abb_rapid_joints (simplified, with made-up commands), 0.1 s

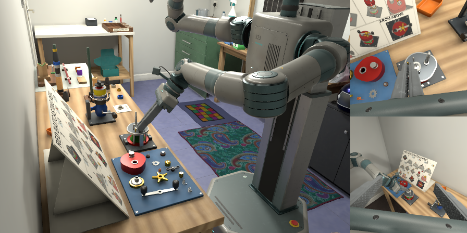R joints 74 70 -13 130 -72 77 34, 457 -267 498, 62 66 -42, 65 -73 -20, 128. L joints 87 24 -97 114 -134 75 82, 661 11 80, 59 -16 -79, -26 -97 0, 4. Torso joints 626. Base. Camera 952 870 575, -40 -80 -45, -91 42 5
T_ROB_R: MoveAbsJ [74.1,70.0,-13.0,130.4,-71.9,76.8,33.7], v10, fine, tool0;
T_ROB_R: g_MoveTo 128.0;
T_ROB_L: MoveAbsJ [86.5,24.4,-96.9,113.6,-133.7,75.5,81.7], v10, fine, tool0;
T_ROB_L: g_MoveTo 3.7;
Set_torso [626.3];
Set_base [0.0,0.0,0.0];

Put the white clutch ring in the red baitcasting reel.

T_ROB_R: MoveAbsJ [74.2,69.9,-13.1,130.3,-71.9,76.8,33.7], v10, fine, tool0;
T_ROB_L: MoveAbsJ [86.6,24.5,-96.8,113.5,-133.3,75.5,81.6], v10, fine, tool0;
T_ROB_L: g_MoveTo 0.0;
Set_base [0.1,0.2,0.0];
